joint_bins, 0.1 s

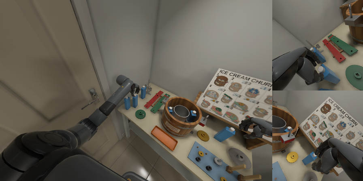R joints 4 97 -23 119 59 -40 46, 537 -410 264, 0 0 -100, 100 -1 0, 26, tips 17 25 124, 25 68 124, 6 68 124, -13 40 67. L joints 22 27 -11 91 31 -69 0, 653 269 179, 1 0 -100, -96 29 -2, 34, tips 17 -22 123, 26 -72 125, 6 -72 124, -13 -40 67. Torso joints 720. Base. Camera 127 33 741, 68 29 -67, 39 -92 0

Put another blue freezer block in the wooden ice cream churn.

128 128 128 128 128 128 128 71 128 128 128 128 128 128 128 128 128 128 128 128 127 128 127 127 127 130 128 74 128 126 128 128 130 128 128 130 128 128 128 128 128 128 128 128
